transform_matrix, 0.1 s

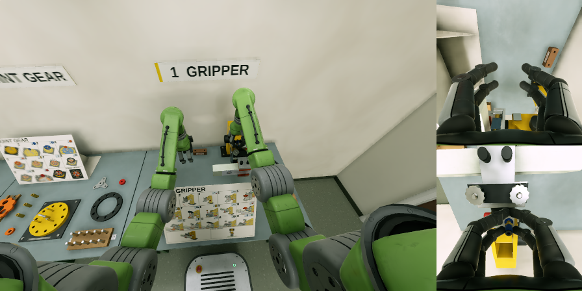R 591 -148 1063, 2 -1 -100, 0 100 -1, 0, tips 19 -6 146, 18 7 146, -18 12 146, -18 -15 147. L 577 108 1012, 3 -7 -100, 100 5 3, 40, tips 18 28 147, 18 -28 147, -18 -28 147, -18 28 146. Base. Camera 113 -7 1613, 65 -6 -76, -9 -100 0
right matrix: -1.000 -0.005 0.016 0.591 -0.005 1.000 -0.014 -0.148 -0.016 -0.015 -1.000 1.063; gripper: 0.000; thumb: 0.019 -0.006 0.146; index: 0.018 0.007 0.146; middle: -0.018 0.012 0.146; ring: -0.018 -0.015 0.147
left matrix: -0.049 0.998 0.031 0.577 0.996 0.051 -0.067 0.108 -0.069 0.028 -0.997 1.012; gripper: 0.040; thumb: 0.018 0.028 0.147; index: 0.018 -0.028 0.147; middle: -0.018 -0.028 0.147; ring: -0.018 0.028 0.146
base: 0.000 0.000 0.000

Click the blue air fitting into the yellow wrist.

right matrix: -1.000 -0.005 0.018 0.591 -0.005 1.000 -0.015 -0.149 -0.018 -0.015 -1.000 1.057; gripper: 0.001; thumb: 0.019 -0.003 0.145; index: 0.018 0.004 0.144; middle: -0.018 0.007 0.144; ring: -0.018 -0.010 0.145
left matrix: -0.049 0.998 0.032 0.577 0.996 0.051 -0.067 0.108 -0.068 0.028 -0.997 1.013; gripper: 0.041
